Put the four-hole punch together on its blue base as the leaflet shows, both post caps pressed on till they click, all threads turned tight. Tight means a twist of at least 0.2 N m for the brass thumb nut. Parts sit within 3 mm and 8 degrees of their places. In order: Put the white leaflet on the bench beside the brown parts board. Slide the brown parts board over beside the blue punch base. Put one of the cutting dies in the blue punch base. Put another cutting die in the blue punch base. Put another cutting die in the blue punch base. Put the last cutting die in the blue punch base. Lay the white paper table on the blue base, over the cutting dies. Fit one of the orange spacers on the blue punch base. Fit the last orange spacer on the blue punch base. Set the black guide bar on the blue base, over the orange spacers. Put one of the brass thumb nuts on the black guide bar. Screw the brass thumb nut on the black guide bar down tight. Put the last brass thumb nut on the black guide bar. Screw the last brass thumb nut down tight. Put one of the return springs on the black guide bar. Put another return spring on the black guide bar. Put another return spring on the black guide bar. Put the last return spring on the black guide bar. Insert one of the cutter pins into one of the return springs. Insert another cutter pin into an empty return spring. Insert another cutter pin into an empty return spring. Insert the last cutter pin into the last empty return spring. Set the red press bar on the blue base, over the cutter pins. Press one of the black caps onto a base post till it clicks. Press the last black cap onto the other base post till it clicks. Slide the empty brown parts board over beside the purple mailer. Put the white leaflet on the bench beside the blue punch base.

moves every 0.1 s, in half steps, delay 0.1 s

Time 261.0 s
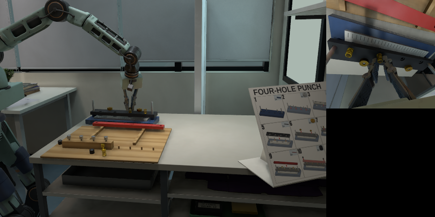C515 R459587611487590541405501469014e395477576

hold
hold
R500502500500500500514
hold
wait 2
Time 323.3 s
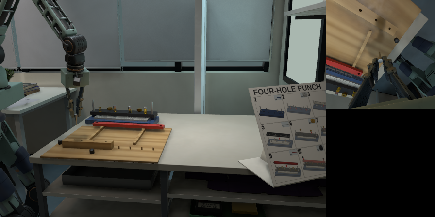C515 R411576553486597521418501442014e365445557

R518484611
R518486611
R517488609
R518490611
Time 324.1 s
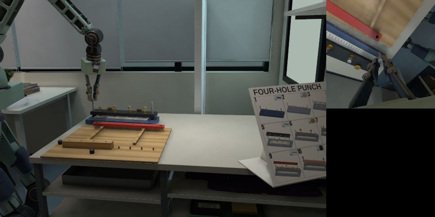C515 R417571598485597521418500442014e364444576

R514504591
R511508571
R507512545e515512511
R503512525
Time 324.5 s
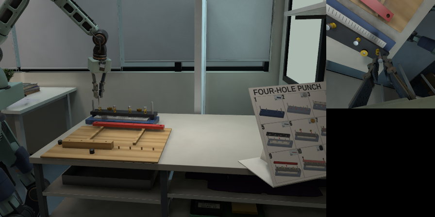C515 R420572619485596522418500442014e368447584

R502508510
hold
hold
hold
hold
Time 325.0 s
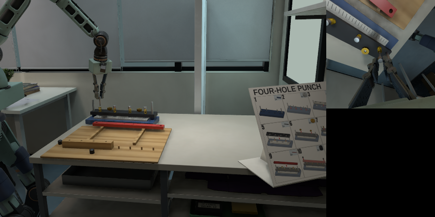C515 R420574621485596522418501442014e369448584

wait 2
R500504500
R498506501
R498506501
R498506501
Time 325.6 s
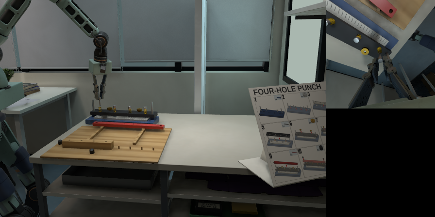C515 R420575621485596522418501442014e369448584

R500512500
R500516500
R500522500
R500522500
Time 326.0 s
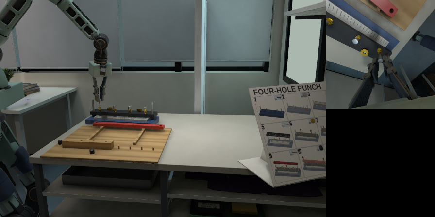C515 R420577622485596522418500442014e371449585

R500520500
R500518500
R499514498
R500510500
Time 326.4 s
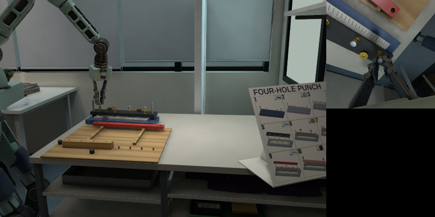C515 R420582622485596522418500442014e373451585

R500506500
hold
hold
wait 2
R500504500
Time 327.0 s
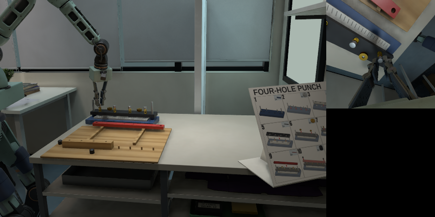C515 R420583622485596522418501442014e374452585

R500508500
R500508500
R500504500
hold
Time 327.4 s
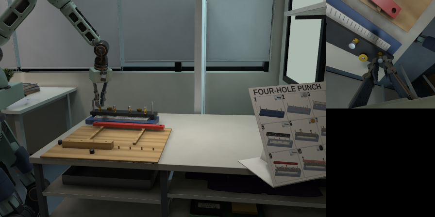C515 R420584622485596522418501442014e375452585

R500500500500500500514
hold
hold
hold
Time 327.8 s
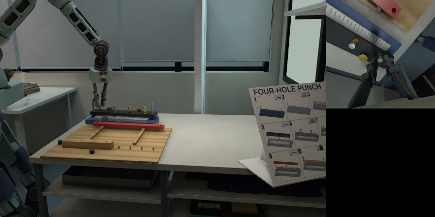C515 R420584622485596522418501442026e375453585

hold
hold
R501486497
R504470494
R508458488500498500500
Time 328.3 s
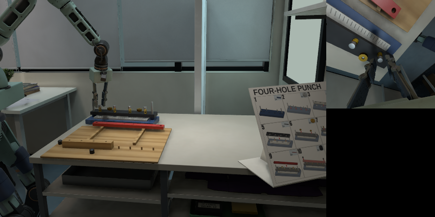C515 R420584622485596522418500442028e374452585

R514456482497494499500
R534468465492484495500
R551486448487474490513
R564502434483464485500
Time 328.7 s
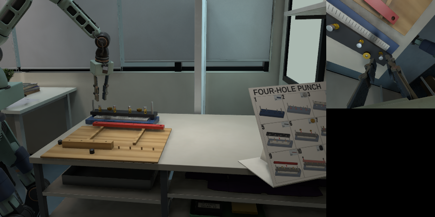C515 R424575617486597519422501438028e371449584

R572514425481458479500
R572524425481456478500
R572530425482458475500
R572536425485458474500
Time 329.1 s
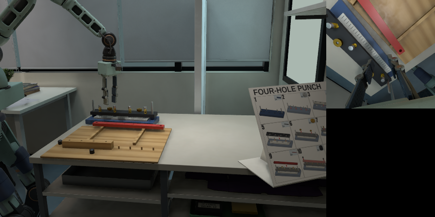C515 R438577602496600504443501418041e375452584

R567540429488458475500
R556540440491466478500
R545536455495474483500
R528530472498484488500
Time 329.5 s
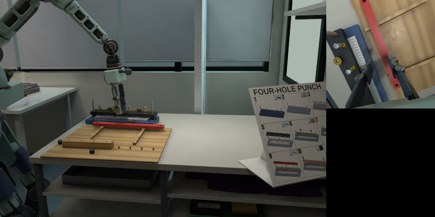C515 R453585587514599496469501405041e380457580

R516522485497492493500
R505512496
hold
hold
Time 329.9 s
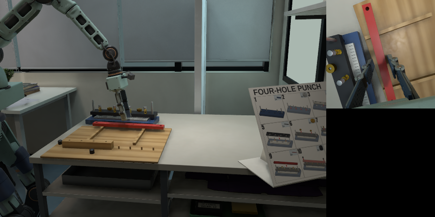C515 R457590583520598496477501403041e382459578

hold
hold
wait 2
R502506499
R504516499
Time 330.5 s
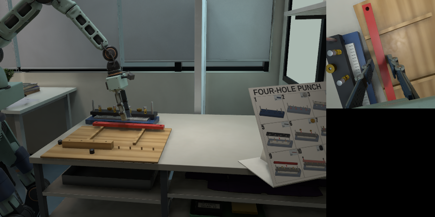C515 R457590583520598496477501403041e382459578

R506526500503500501500
R506530500
R506528498500500500500
R504522499
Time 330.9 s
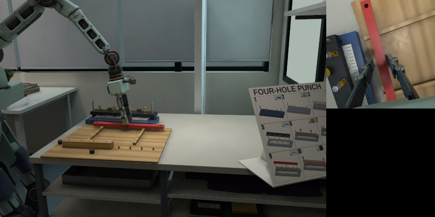C515 R459596583519598497477502403041e385463578

R502514499
R502508499
hold
R500502500
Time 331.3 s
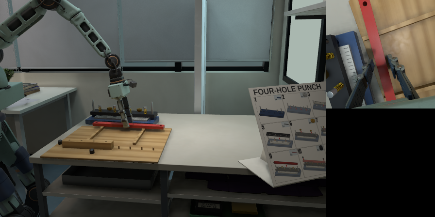C515 R459598582520598497477501403041e387465578

R500500500500500500460
hold
hold
hold
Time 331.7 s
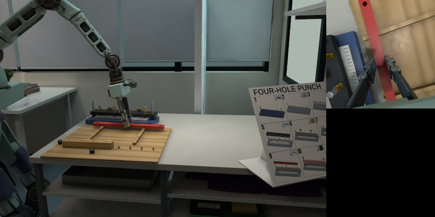C515 R459598582520598497477501403028e387465578

hold
hold
R500484500
R499462503
R496430517
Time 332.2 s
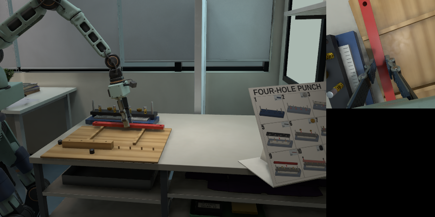C515 R459598582519598497477501403028e387464578

R490404534
R483400556
R476408576
R471428591500502500500
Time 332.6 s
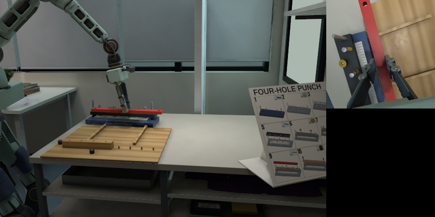C515 R457580589520598497477502403028e377454581

R471448595
R473476586
R479500568500500500500
R488516541
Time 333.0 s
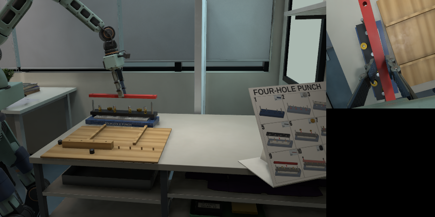C515 R451569607520598496476501403028e369449590

R494520517
R499512503
hold
hold
